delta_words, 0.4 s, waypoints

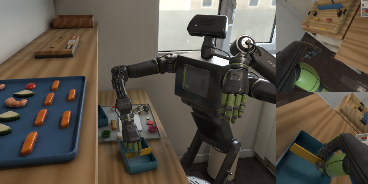R -9 676 866, 5 100 -8, 29 -9 -95, 0, tips 15 40 124, 25 53 126, 6 54 125, -10 43 56, -22 42 51. L 297 366 691, 1 100 0, 42 0 91, 96, tips 15 12 123, 21 -106 124, 4 -106 125, -13 -107 122, -28 -104 102. Base. Camera 740, 0 40 92, 100 0 0

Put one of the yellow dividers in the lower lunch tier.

R down 3 tipnear 1 cw 1 tipleft 2t501510497i498496499m500497499r500500500l501499501 L right 0 tipaway 0 B500500500
